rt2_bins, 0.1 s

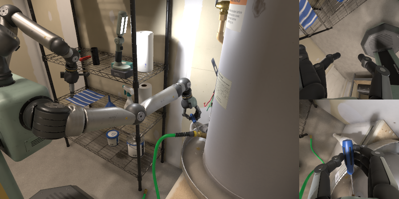R 782 -483 686, 18 -25 -95, 55 -78 31, 18, tips 0 -19 144, 23 16 146, 0 17 146, -23 18 146. L 383 107 866, 1 31 -95, -55 -79 -27, 45, tips 0 33 145, 23 -103 129, 0 -30 146, -23 -101 131. Camera -194 -815 1355, 73 49 -48, 55 -83 0

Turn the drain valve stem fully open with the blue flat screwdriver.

0 128 128 128 128 128 128 249 128 128 128 128 128 128 128 128 128 128 128 128 128 128 128 128 128 128 163 128 128 128 128 128 128 128 128 128 128 128 128
